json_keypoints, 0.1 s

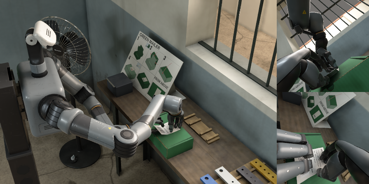R 618 -160 91, -10 -11 -99, 64 75 -15, 24, tips 17 26 123, 25 67 124, 6 66 124, -14 68 121. L 550 -149 103, 80 9 -59, -59 -6 -81, 23, tips 17 -25 124, 25 -64 125, 6 -64 125, -14 -64 121. Base. Camera -29 -1464 1414, 27 75 -61, 94 -35 -1
{"right": {"points": [630.1, -146.7, 209.8, 604.1, -177.0, 94.5, 632.4, -143.8, 87.9], "thumb": [17.0, 25.9, 123.4], "index": [25.3, 66.8, 124.1], "middle": [5.6, 66.4, 124.3], "ring": [-14.4, 67.7, 121.0]}, "left": {"points": [454.0, -160.3, 174.5, 537.5, -150.7, 86.2, 562.6, -148.1, 120.5], "thumb": [17.1, -25.1, 123.7], "index": [25.1, -64.4, 124.6], "middle": [5.6, -64.2, 124.6], "ring": [-14.1, -64.3, 121.1]}, "base": [0.0, 0.0, 0.000]}

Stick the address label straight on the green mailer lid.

{"right": {"points": [631.7, -148.8, 199.1, 601.7, -183.6, 85.2, 635.1, -144.6, 76.4], "thumb": [17.1, 25.8, 123.5], "index": [26.2, 78.1, 125.9], "middle": [5.6, 70.5, 126.1], "ring": [-14.5, 67.7, 121.0]}, "left": {"points": [440.8, -164.5, 176.8, 524.9, -155.1, 89.4, 548.2, -152.8, 121.0], "thumb": [15.9, -29.2, 123.0], "index": [25.3, -63.9, 124.7], "middle": [5.6, -63.8, 124.8], "ring": [-14.4, -63.9, 120.7]}}
